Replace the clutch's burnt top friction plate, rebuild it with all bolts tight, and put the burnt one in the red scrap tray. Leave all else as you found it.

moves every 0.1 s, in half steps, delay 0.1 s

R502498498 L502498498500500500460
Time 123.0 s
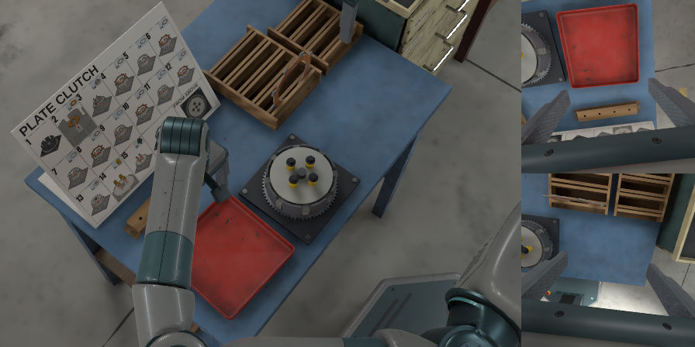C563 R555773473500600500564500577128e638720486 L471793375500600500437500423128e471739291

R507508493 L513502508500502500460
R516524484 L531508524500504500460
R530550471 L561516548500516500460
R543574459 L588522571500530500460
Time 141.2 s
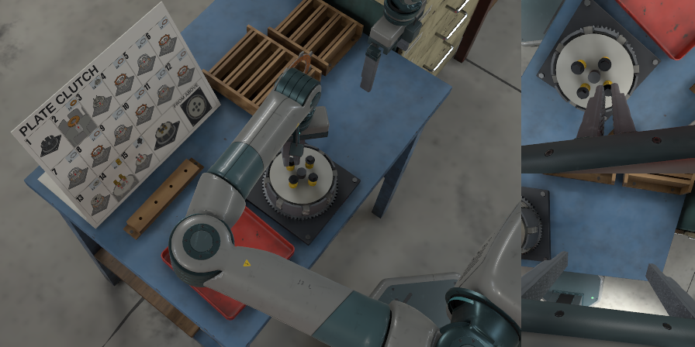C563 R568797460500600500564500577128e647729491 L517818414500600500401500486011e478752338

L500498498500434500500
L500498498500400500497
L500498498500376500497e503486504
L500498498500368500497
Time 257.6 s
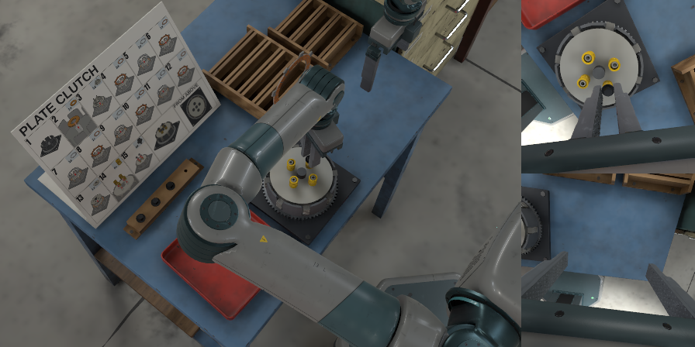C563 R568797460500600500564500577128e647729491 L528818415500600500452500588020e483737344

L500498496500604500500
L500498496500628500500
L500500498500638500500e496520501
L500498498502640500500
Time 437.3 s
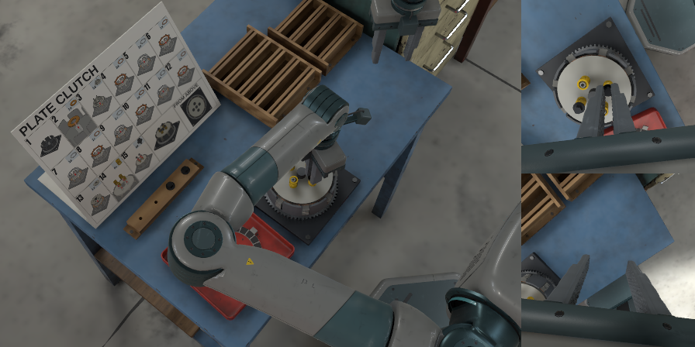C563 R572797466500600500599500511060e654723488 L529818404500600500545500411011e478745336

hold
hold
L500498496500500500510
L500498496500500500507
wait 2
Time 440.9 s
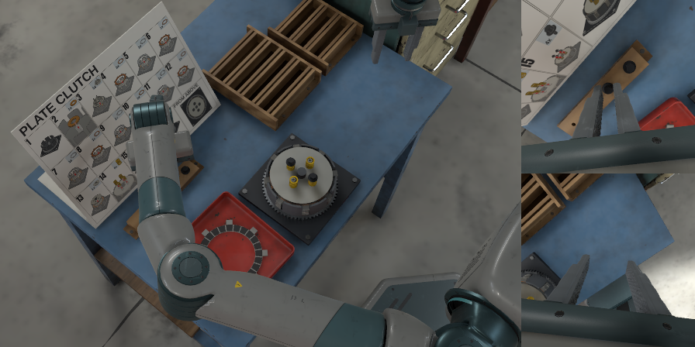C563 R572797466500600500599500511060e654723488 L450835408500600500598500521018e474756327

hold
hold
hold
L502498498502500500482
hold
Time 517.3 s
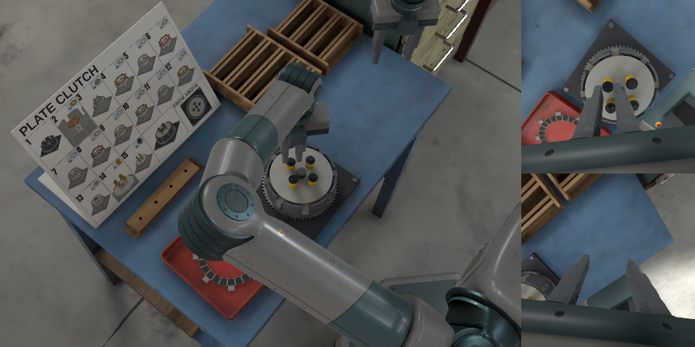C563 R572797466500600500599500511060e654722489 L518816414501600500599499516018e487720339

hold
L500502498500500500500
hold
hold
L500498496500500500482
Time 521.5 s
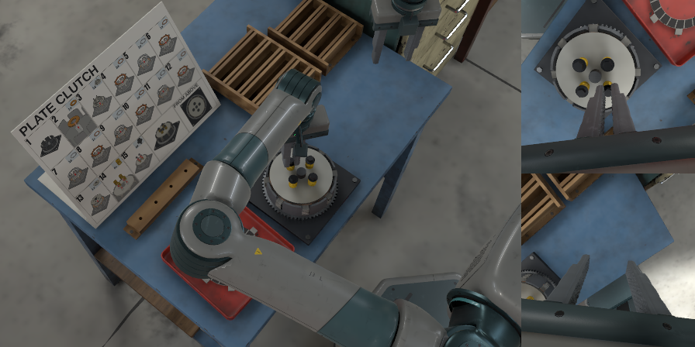C563 R572797466500600500599500511060e654723489 L517819414500600500402500478011e480739338

L500522496500518500500
L500522496498518500500
L500522496498516500500
L500522496498516500500
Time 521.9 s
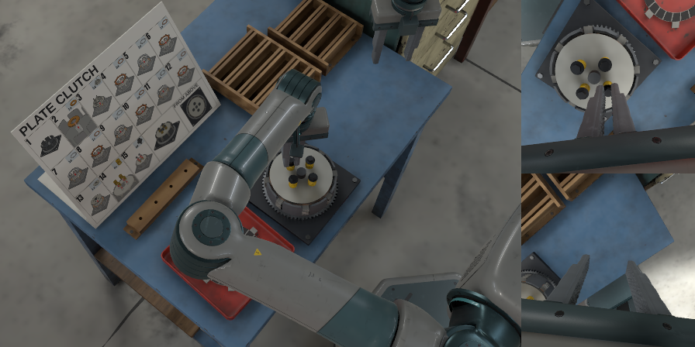C563 R572797466500600500599500511060e654722489 L517819414500600500401500487011e480740338

L500522496500516500500
L500522496500518500500
L500522496500518500500
L500522496500516500500
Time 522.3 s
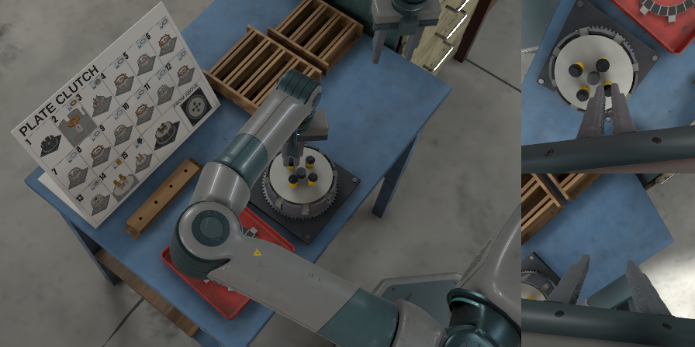C563 R572797466500600500599500511060e654722489 L517819414500600500400500496011e480740338

L500522496500516500500
hold
hold
hold
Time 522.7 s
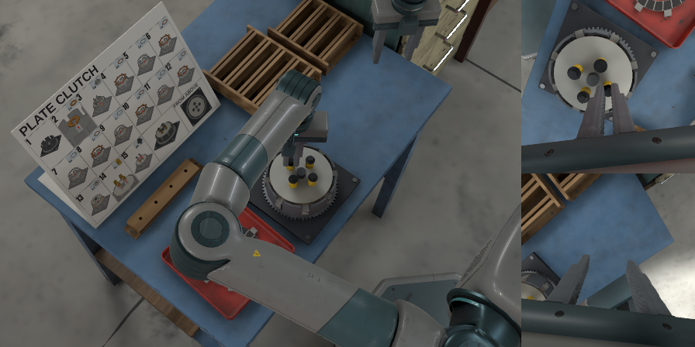C563 R572797466500600500599500511060e654722489 L517819414500600500400500503011e480741338

hold
L500508496
L500498496498502500510e503494504
L500494496498502500507
hold
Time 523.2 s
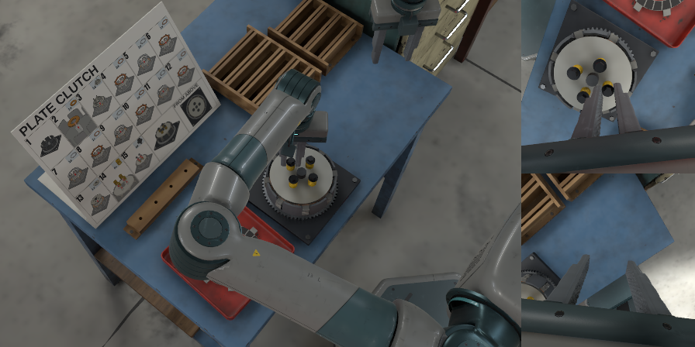C563 R572797466500600500599500511060e654723489 L517819414500600500400500504019e480740338

hold
hold
hold
hold
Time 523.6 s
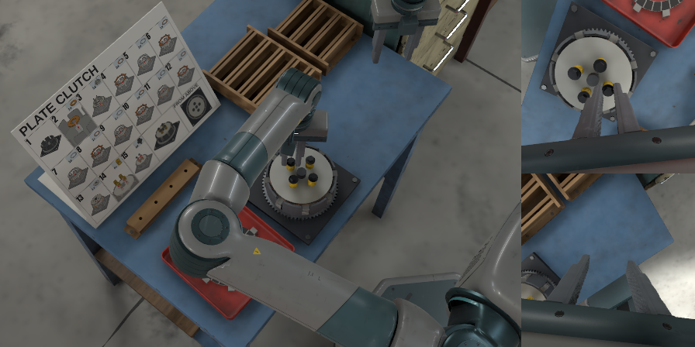C563 R572797466500600500599500511060e654722488 L517819414500600499400500504018e480739338

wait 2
L500484496
L500468496500496500500
L503450494502472500500
L507444493502442500500
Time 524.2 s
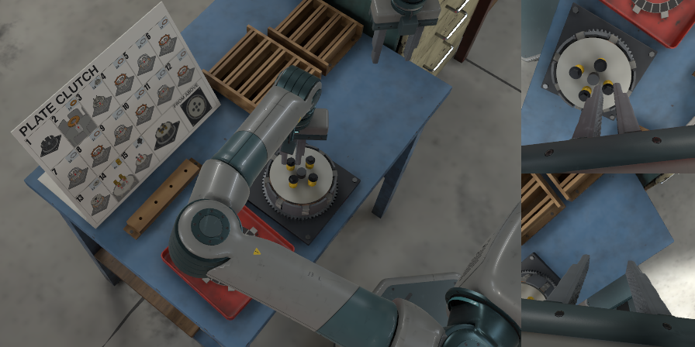C563 R572797466500600500599500511060e654722488 L517817413500600499400500504018e480738338

L514450488500406500500e511454493
L518464484500380500500e513452496
L518476484500366500500e514454498
L518484484500360500500e513458496
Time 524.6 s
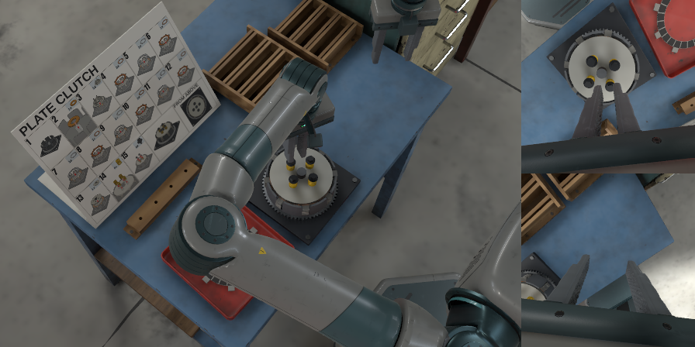C563 R572797466500600500599500511060e654723488 L520808412500600500413500450018e482731336

L518492482500358500500e514460498
L518496482500358500500e514462498
L518498482500358500500e514464498
L518502482500358498500e516462498
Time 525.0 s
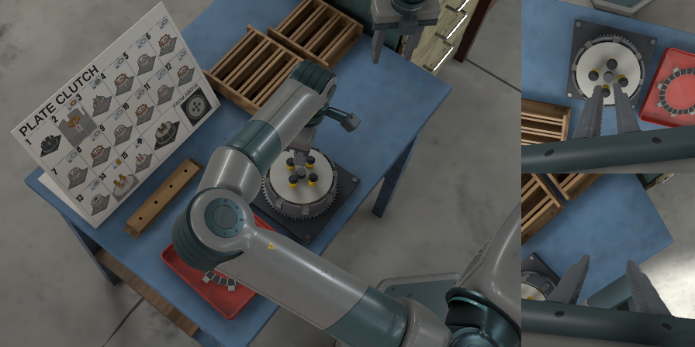C563 R572797466500600500599500511060e654722489 L523807409499600500479500402018e484723336

L520506482500358498500e518462498
L518508482500358498500e520460500
L518514482500358500500
L518518482500358500500
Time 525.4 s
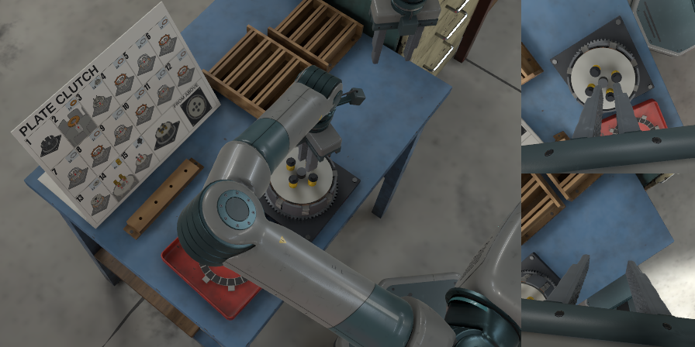C563 R572797466500600500599500511060e654723488 L526808407500600500559499419018e488715335

L518528484500368500500
L514536486500388500500e520480515
L511542489500418500500
L507544493500454500500
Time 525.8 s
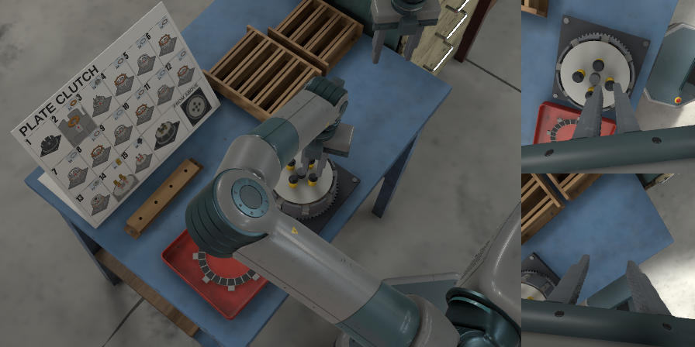C563 R572797466500600500599500511060e654722489 L529813405500600500598500480018e491710337

L502536496502480500500
hold
L500508496
hold
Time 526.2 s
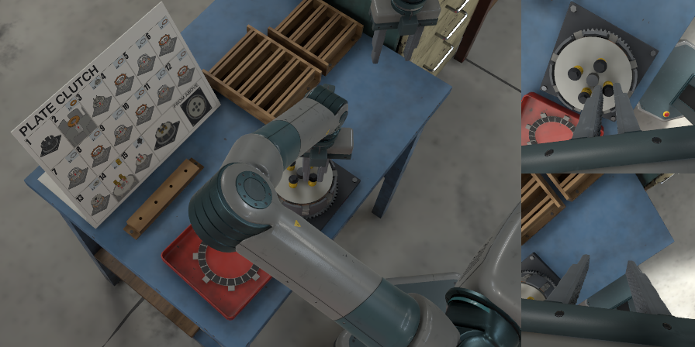C563 R572797466500600500599500511060e654723488 L529819404500600500600500495018e492711339

hold
hold
L500498498500500500482
hold
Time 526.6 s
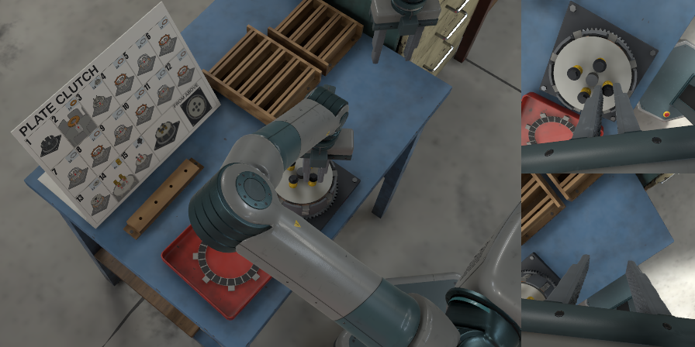C563 R572797466500600500599500511060e654723488 L529819404500600500600500494018e492711339

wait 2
L500498498500504500500
L500498498500512500500
L500498498500526500500
L500498498500544500500
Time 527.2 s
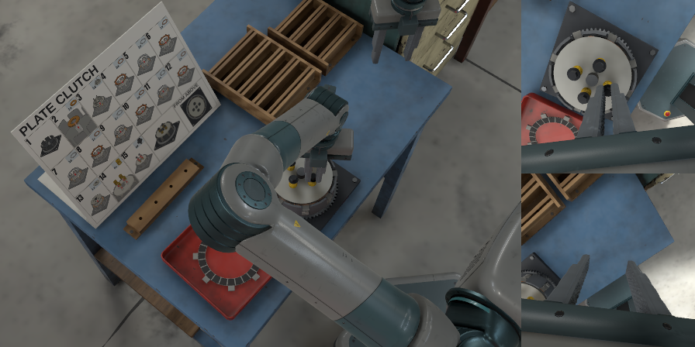C563 R572797466500600500599500511060e654723488 L529819404500600500600500492011e492711339

L500500498500568500500
L500506498500596500500e480534500
L500510498500618500500
L500514498500630500500
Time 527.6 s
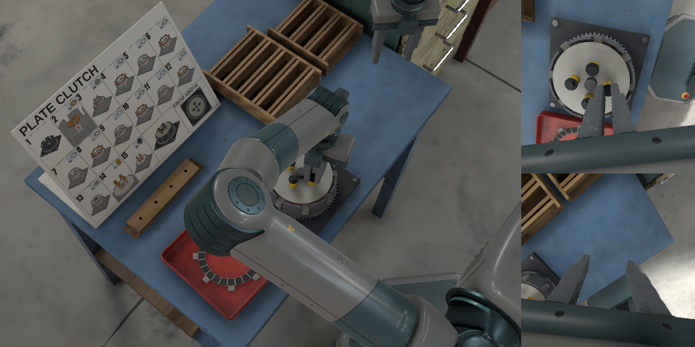C563 R572797466500600500599500511060e654723488 L529819404500600500591500458011e490714339

L500518498500634500500e476552501
L500522498500634498500e480548502
L500524498500634498500e482546502
L500524498498634498500e482546502
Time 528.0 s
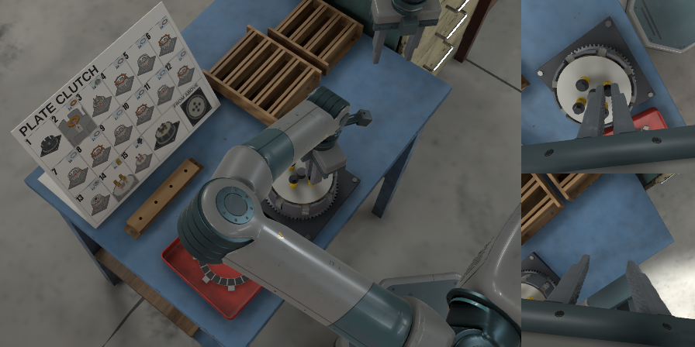C563 R572797466500600500599500511060e654722489 L529819404500600500535500406011e486720338

L500524498498636500500e482546502
L500524496498636500500e482548502
L500522496500636498500e484544500
L500522496500636498500e486540500
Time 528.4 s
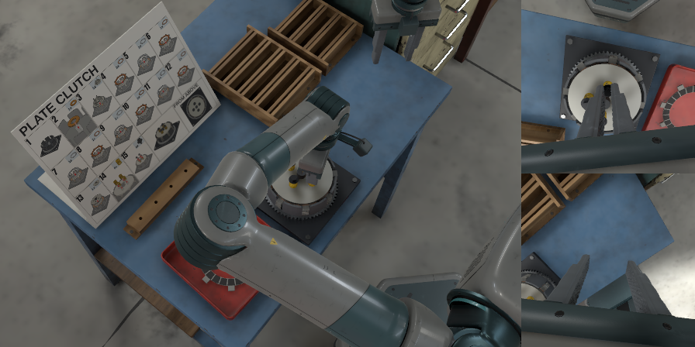C563 R572797466500600500599500511060e654723489 L529819404499600500458500409011e484726338

L500522498498628500500
L500522496498610500500
L500522496500588500500
L499522496500566498500
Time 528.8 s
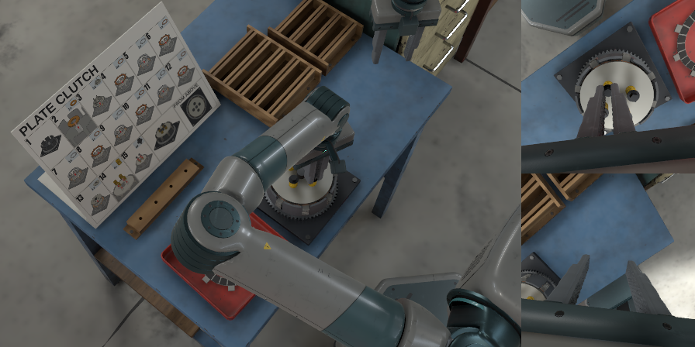C563 R572797466500600500599500511060e654723489 L529819404499600500408499462011e482730337

L499522496500550500500
L500522498498534500500
L500522498498524500500
L500522498500518500500
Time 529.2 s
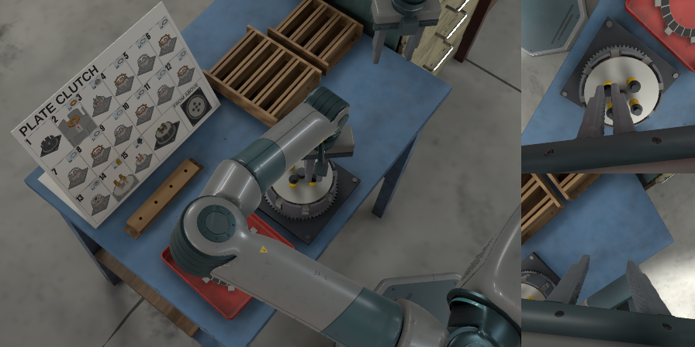C563 R572797466500600500599500511060e654723489 L529819404500600500400500494011e481732337

L499522496500518500500
L499522496500516500500e498510502
L499522496500516500500
L499522496500516500500
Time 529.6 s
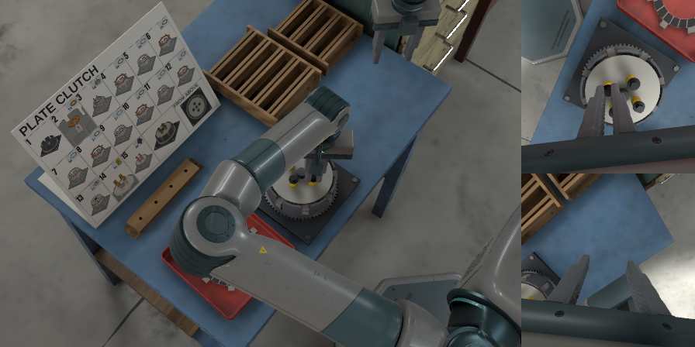C563 R572797466500600500599500511060e654723489 L529819404500600500400500504011e481733337

L500522496500516500500
L500522496500516500500
L500522498500516500500
L500522498498516500500
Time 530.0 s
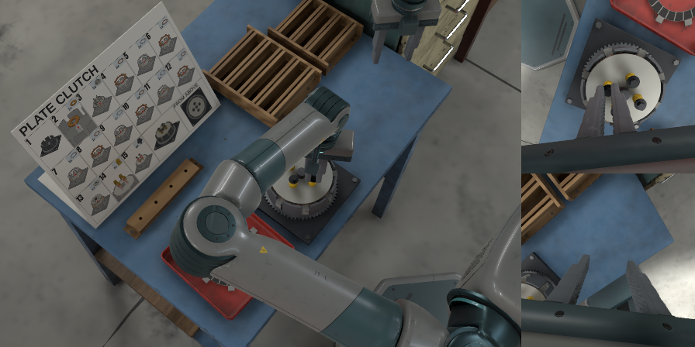C563 R572797466500600500599500511060e654723489 L529819404500600500401499512011e481732337

L498522498498516500500
L499522496500518500500
L499522496500518500500
L499522496500516500500
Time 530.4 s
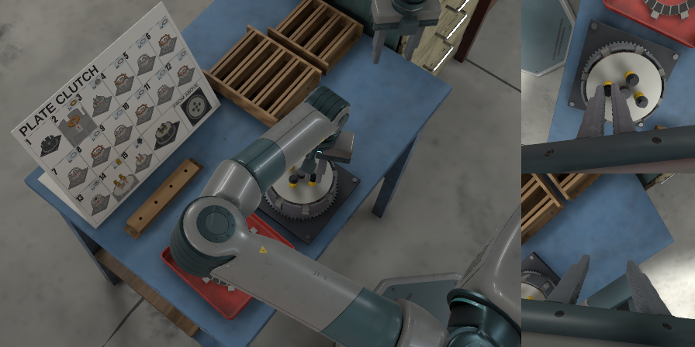C563 R572797466500600500599500511060e654723489 L529819404499600500402500521011e481733337

L498522498500516500500
L500522498500516500500
L500522498500514500500
hold
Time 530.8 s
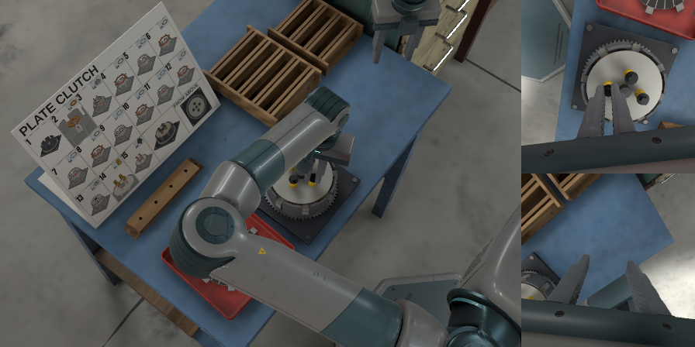C563 R572797466500600500599500511060e654723489 L529819404500600500404499529011e481734337

hold
hold
L499508496
L499498496500502500510
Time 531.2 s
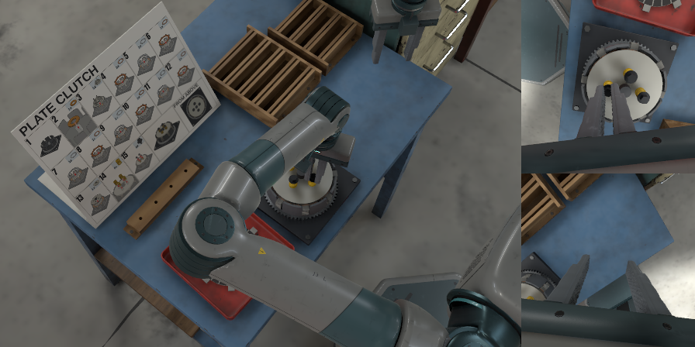C563 R572797466500600500599500511060e654723489 L529819404499600500405499532011e481734337

L500494496500502500507
L500494496500502500500
hold
hold
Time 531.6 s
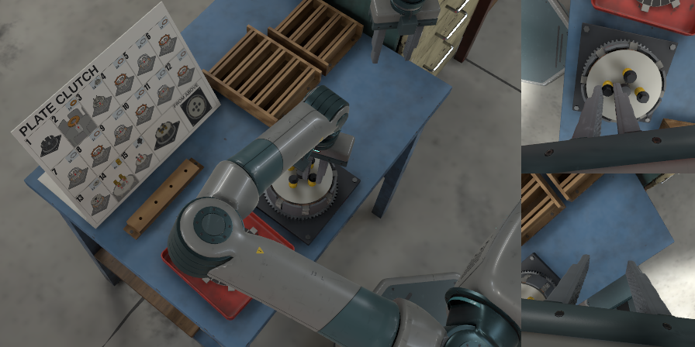C563 R572797466500600500599500511060e654723489 L529819404500600500406500533018e481734337

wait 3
L500500498
hold
L500502498
hold
hold
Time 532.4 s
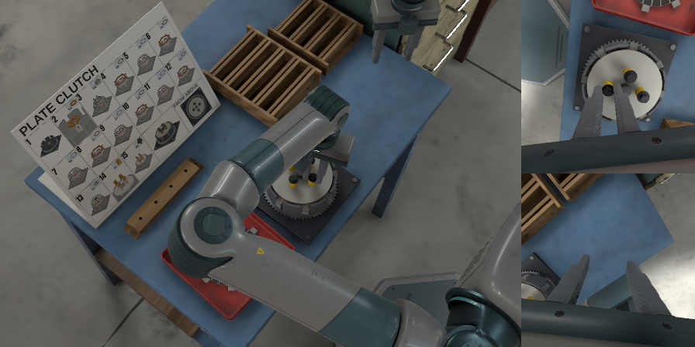C563 R572797466500600500599500511060e654722488 L529819404500600500406500533018e481734337

hold
L500484498
L498468498500496500500e505478495
L496452498500474500500e507464491
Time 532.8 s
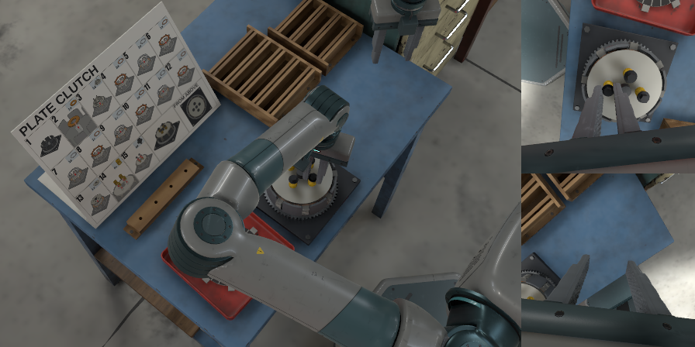C563 R572797466500600500599500511060e654722488 L529818404500600500406500533018e481734337

L494450497500446500500e509458489
L493456495500412500500e509460489
L490466497500386500500e511460489
L488476497500370500500e511460489
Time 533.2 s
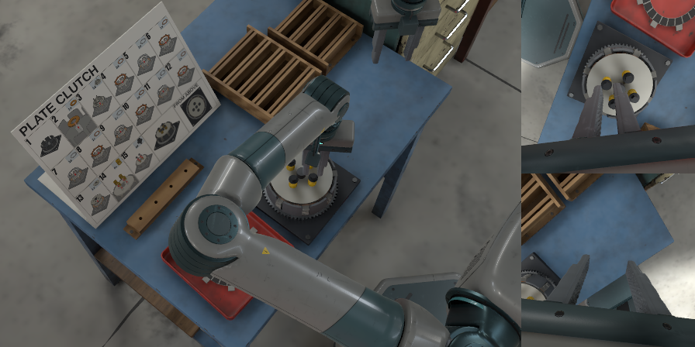C563 R572797466500600500599500511060e654722489 L528810404500600500400500499018e482727335

L488482497500362500500e513460492
L488486497500360500500e513462492
L489490495500360500500e515464494
L488494497500360500500e515464494
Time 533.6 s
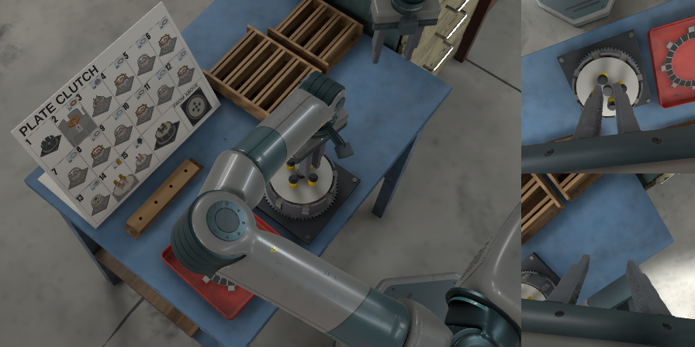C563 R572797466500600500599500511060e654722488 L526807404500600500431500427018e485719333

L488496497500360500500e517464496
L488498497500360500500e518464498
L488500497502362500500e520462498
L488502497502362500500e522462499
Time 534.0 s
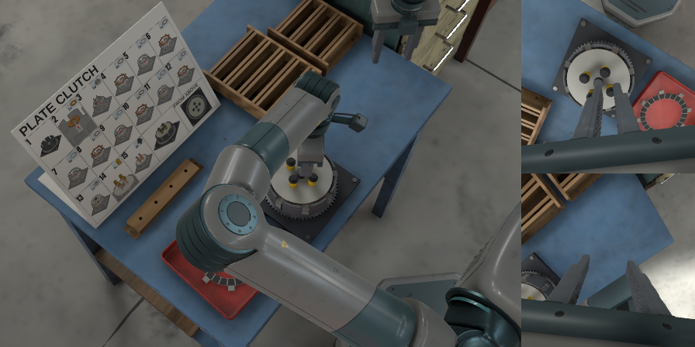C563 R572797466500600500599500511060e654722488 L524807404500600499507499400018e488712332

L488502497500362500500e524462501
L488504497500360500500e528462505
L488506497500360500500e529462508
L489510495500360500500e533462510
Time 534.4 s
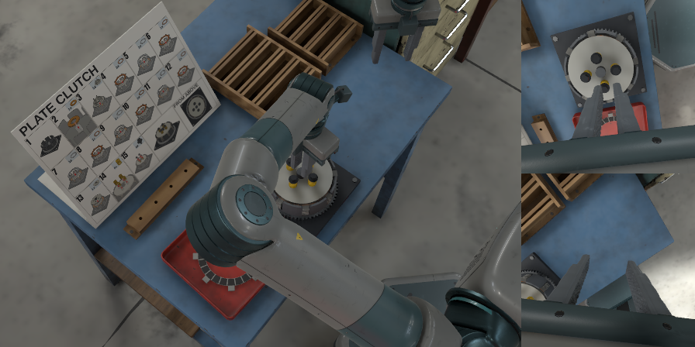C563 R572797466500600500599500511060e654722489 L522808404501600500578499437018e492705332

L488512497500360500500
L488516497500362500500
L488522497500366502500
L491530495500384502500e514494520
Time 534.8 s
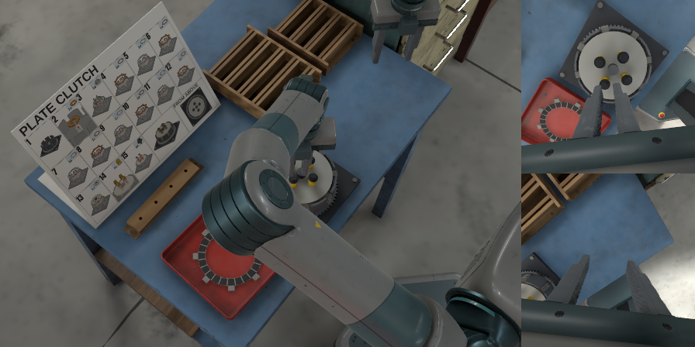C563 R572797466500600500599500511060e654723488 L520810403501600500599499515018e498699334

L493536495500410502500e484526512
L497540496502444500500e461550505
L496538498e457558503
L498526498e469542502
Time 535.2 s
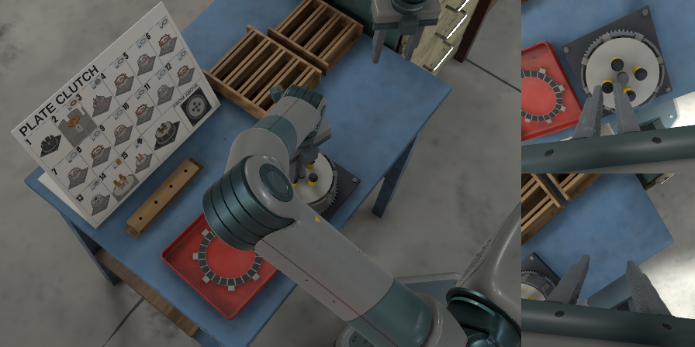C563 R572797466500600500599500511060e654722488 L519817403500600500579500561018e498700336

hold
hold
hold
hold
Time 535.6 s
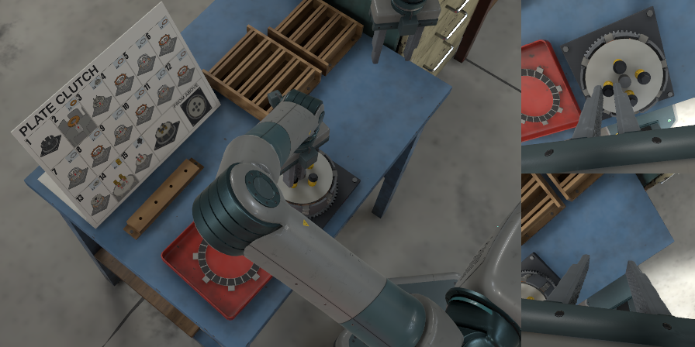C563 R572797466500600500599500511060e654722489 L519819403500600500578500562018e494705336

L500500496500500500482
hold
hold
hold
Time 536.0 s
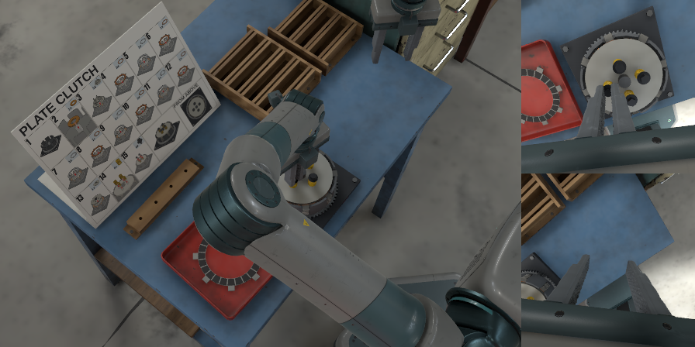C563 R572797466500600500599500511060e654722489 L519819403500600500578500562011e494705336

L500500498500502500500
L500502498500508500500
L500504498500518500500
L500508498500536500500
L500510498500556500500
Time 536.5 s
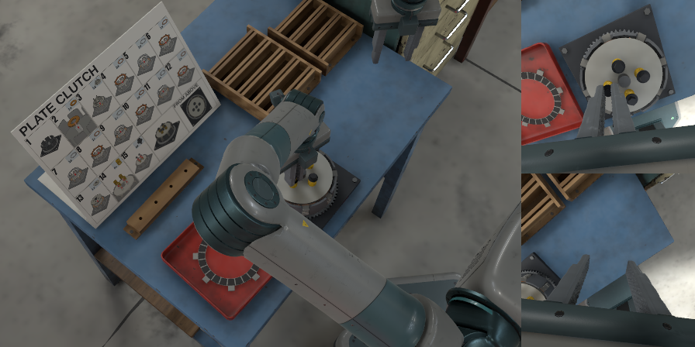C563 R572797466500600500599500511060e654722489 L519819403500600500582500557011e494705336

L500514498500584500500
L500518496500606500500
L500522496500620500500e470552498
L500524496500626498500e472552499
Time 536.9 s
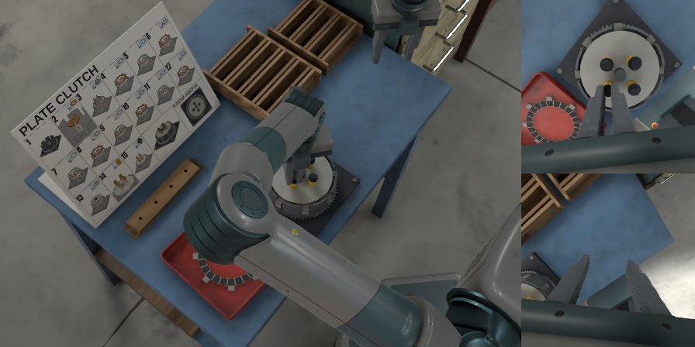C563 R572797466500600500599500511060e654722489 L519819403499600500599501511011e491710335

L500526496498626498500e474552501
L500526496498628498500e474552501
L500524496498628500500
L500524496500628500500
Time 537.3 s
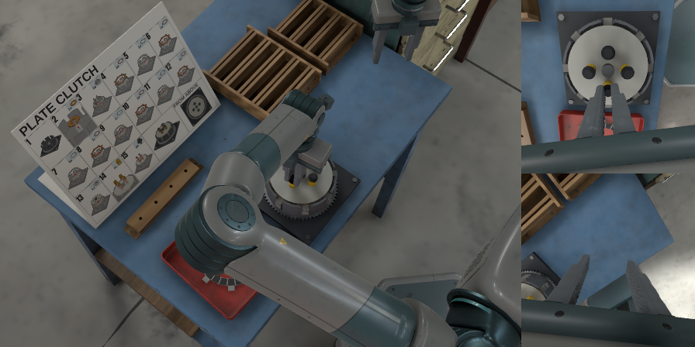C563 R572797466500600500599500511060e654723489 L519819403500600500581500441011e487716333

L500524496500626500500
L500524496498626500500e482546502
L500524496498626500500e485542504
L500524496498624500500e485542504
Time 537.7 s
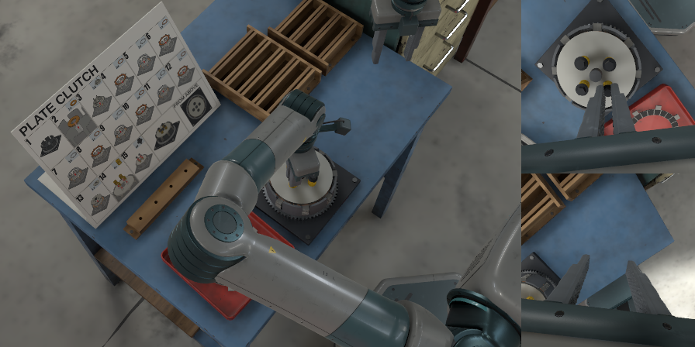C563 R572797466500600500599500511060e654723489 L519819403500600500520500402011e483722332

L500524498498612500500e487536504
L500524496498594500500e487536504
L500524498498574500500e491528505
L500524496498560500500e491526505
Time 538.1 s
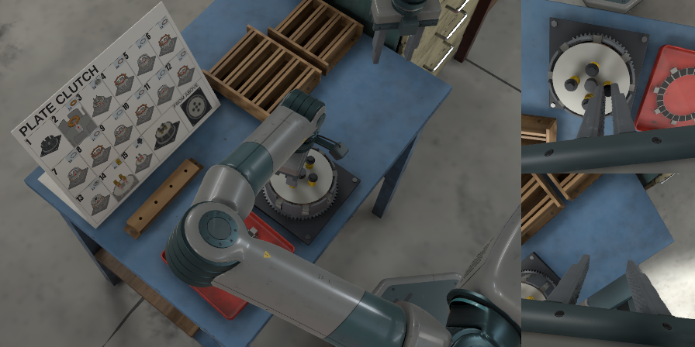C563 R572797466500600500599500511060e654723489 L519819403500600500459500409011e482725331

L500524496498550500500e493524505
L500524496500544498500e494522503
L500524496498532498500e495522505
hold
